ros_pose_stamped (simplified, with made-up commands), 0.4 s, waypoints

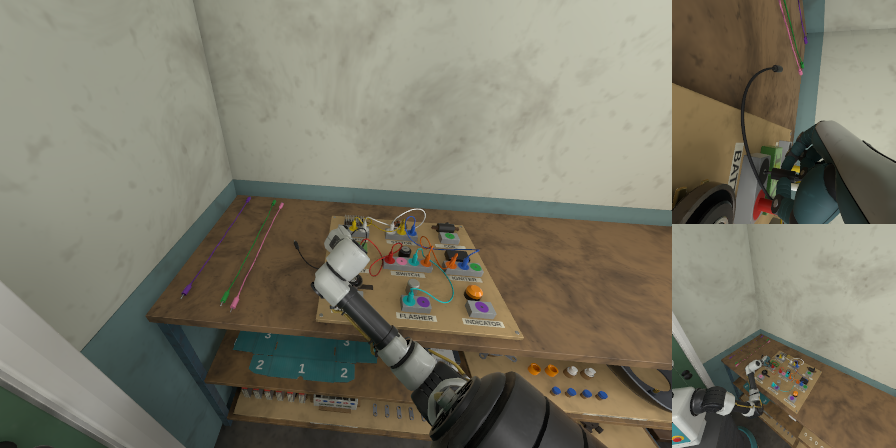R 482 -478 43, 9 -74 -66, 100 9 4, 1, tips 16 35 106, 18 57 108, 6 45 63, -10 43 55, -22 42 51. Base. Head -41 34. Camera 89 -62 561, 59 -54 -60, -65 -76 4
pose: {position: {x: 0.4818, y: -0.4783, z: 0.0430}, orientation: {x: 0.621, y: 0.667, z: -0.264, w: 0.315}}
gripper: {position: 0.0009}
thumb: {thumb_x: 0.0162, thumb_y: 0.0350, thumb_z: 0.1058}
index: {index_x: 0.0184, index_y: 0.0568, index_z: 0.1084}
middle: {middle_x: 0.0064, middle_y: 0.0450, middle_z: 0.0626}
ring: {ring_x: -0.0099, ring_y: 0.0431, ring_z: 0.0554}
little: {little_x: -0.0218, little_y: 0.0415, little_z: 0.0508}
base: {forward: 0.0000, left: 0.0000, turn_left: 0.000}
head: {pan: -0.712, tilt: 0.588}

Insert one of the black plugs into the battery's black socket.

pose: {position: {x: 0.4814, y: -0.4787, z: 0.0363}, orientation: {x: 0.622, y: 0.667, z: -0.264, w: 0.314}}
gripper: {position: 0.0000}
thumb: {thumb_x: 0.0212, thumb_y: 0.0620, thumb_z: 0.0868}
index: {index_x: 0.0249, index_y: 0.0308, index_z: 0.0869}
middle: {middle_x: 0.0064, middle_y: 0.0447, middle_z: 0.0633}
ring: {ring_x: -0.0101, ring_y: 0.0435, ring_z: 0.0559}
little: {little_x: -0.0212, little_y: 0.0406, little_z: 0.0516}
base: {forward: 0.0001, left: 0.0000, turn_left: 0.000}
